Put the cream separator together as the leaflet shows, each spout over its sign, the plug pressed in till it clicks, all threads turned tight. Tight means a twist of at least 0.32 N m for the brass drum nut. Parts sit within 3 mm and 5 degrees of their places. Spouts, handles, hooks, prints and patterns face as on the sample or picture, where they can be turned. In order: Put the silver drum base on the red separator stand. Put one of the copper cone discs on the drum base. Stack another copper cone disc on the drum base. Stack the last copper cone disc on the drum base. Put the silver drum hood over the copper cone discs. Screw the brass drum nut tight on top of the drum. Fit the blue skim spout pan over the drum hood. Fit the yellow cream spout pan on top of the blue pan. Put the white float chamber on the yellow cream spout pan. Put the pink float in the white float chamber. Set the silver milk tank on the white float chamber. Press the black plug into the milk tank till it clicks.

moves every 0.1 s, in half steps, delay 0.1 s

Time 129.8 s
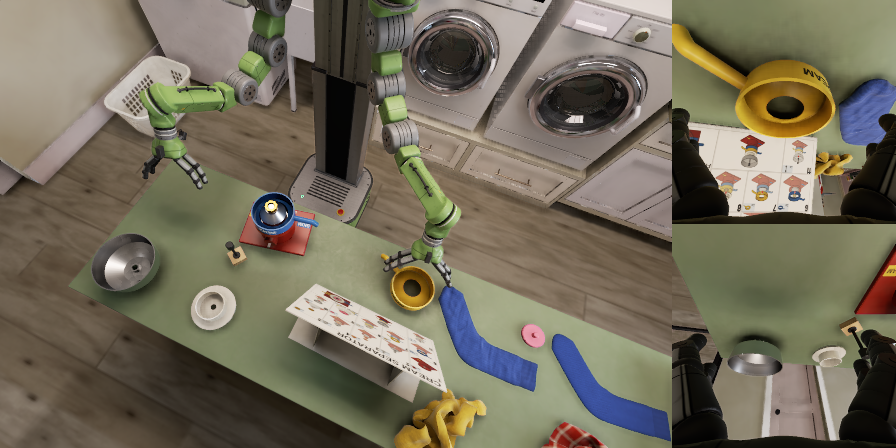C564 R380719397491589455598500482126t519410637i518589637m482589637r482411637e425699482 L577747329489588454597500477126t519601627i518398629m482398629r482602629e561699432

R500500502 L497542478t500494505i500504503m500505503r500496503
L497538482t500493505i500511507m500511507r500489507
L496530488t500498502i500502501m500501500r500499500
L496518492t500496504i500504502m500504502r500497501
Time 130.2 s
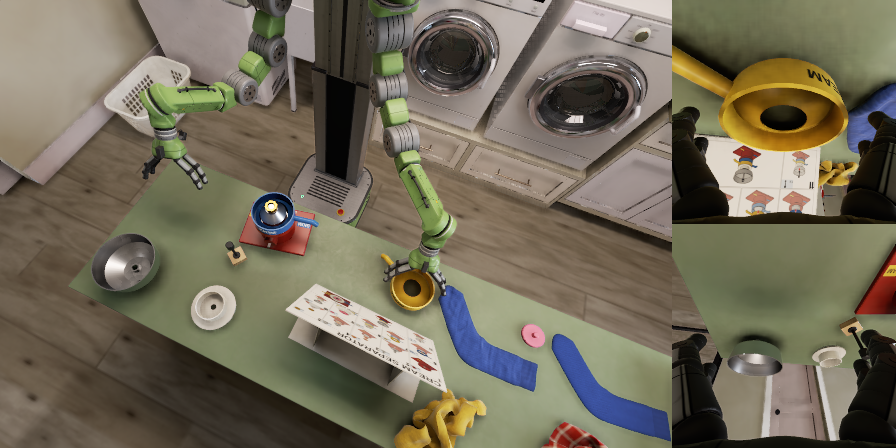C564 R380719397491589455598500482126t519410637i518589637m482589637r482411637e425699482 L576756325489589455597500477126t519593633i518408635m482407635r482593635e561698428

L498506498t500497503i500502501m500502501r500498500
L498500502m500503502r500496502
Lt500489506i500518509m500515508r500485508
Lt500499501i500501501m500501501r500499502
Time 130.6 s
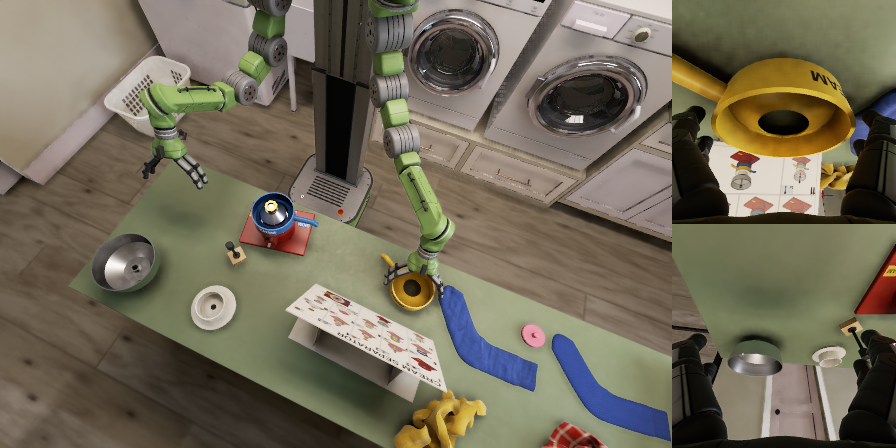C564 R380719397491589455598500482126t519410637i518589637m482589637r482411637e425699482 L576758324490588454597500477126t519590637i518410637m482410637r482590636e561698427

Lt500499501i500501501m500501501r500501500
Lt500496503i500501502m500502503r500499502
Lt500489507i500510506m500511507r500490506
Lt500488507i500512507m500513507r500487508
